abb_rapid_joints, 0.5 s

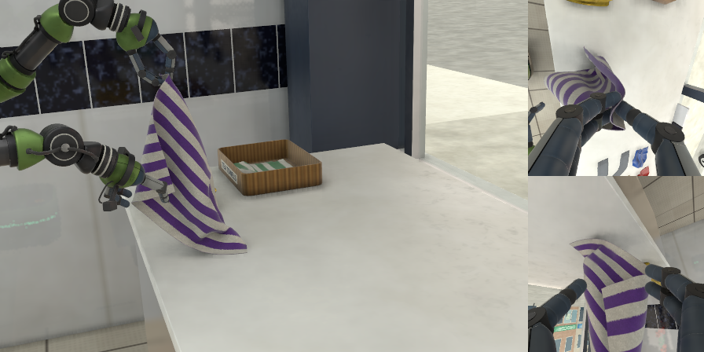R joints -9 -19 107 -5 -29 -119, 480 -91 189, 41 58 -71, -84 54 -4, 69, tips 0 -44 146, 12 42 147, -12 42 147. L joints -29 7 122 -26 -68 -159, 567 31 412, 44 -1 -90, 90 -6 44, 0, tips 0 7 145, 12 -3 146, -12 -5 147. Torso joints 840. Base. Camera 326 -1430 644, 28 91 -30, 95 -31 -5
T_ROB_R: MoveAbsJ [-9.1,-19.5,107.3,-5.3,-29.0,-118.5], vmax, fine, tool0;
T_ROB_R: g_MoveTo 69.2;
T_ROB_R: Set_thumb [0.0,-44.1,145.7];
T_ROB_R: Set_index [11.5,42.3,147.0];
T_ROB_R: Set_middle [-11.5,42.3,147.0];
T_ROB_L: MoveAbsJ [-29.3,7.0,122.3,-26.0,-68.0,-159.0], vmax, fine, tool0;
T_ROB_L: g_MoveTo 0.0;
T_ROB_L: Set_thumb [0.0,6.6,144.8];
T_ROB_L: Set_index [11.5,-2.6,146.5];
T_ROB_L: Set_middle [-11.5,-5.1,146.5];
Set_torso [840.2];
Set_base [0.0,0.0,0.0];

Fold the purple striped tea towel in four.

T_ROB_R: MoveAbsJ [-0.2,-12.1,100.4,39.0,-36.4,-164.2], vmax, fine, tool0;
T_ROB_R: g_MoveTo 69.5;
T_ROB_R: Set_thumb [0.0,-44.3,145.7];
T_ROB_R: Set_index [11.5,42.6,147.0];
T_ROB_R: Set_middle [-11.5,42.6,147.0];
T_ROB_L: MoveAbsJ [-28.8,6.7,122.7,-23.7,-67.4,-162.2], vmax, fine, tool0;
T_ROB_L: Set_thumb [0.0,-16.2,131.8];
T_ROB_L: Set_index [11.5,16.2,136.6];
T_ROB_L: Set_middle [-11.5,13.9,136.5];
Set_base [0.0,-0.1,0.0];
